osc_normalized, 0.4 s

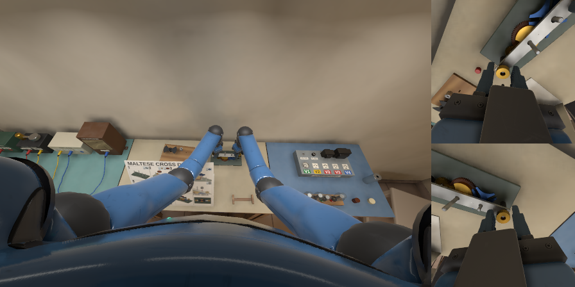R 554 -99 68, 0 0 -100, 58 -81 0, 35. L 543 54 69, -2 3 -100, -83 -55 0, 35. Base. Camera 97 6 941, 51 5 -86, 9 -100 0

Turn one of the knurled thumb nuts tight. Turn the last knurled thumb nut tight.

[-0.002, 0.001, -0.003, 0.001, 0.000, 0.773, 0.39, 0.003, 0.000, -0.010, -0.050, -0.018, -0.611, 0.26, 0.000, 0.000, 0.000]
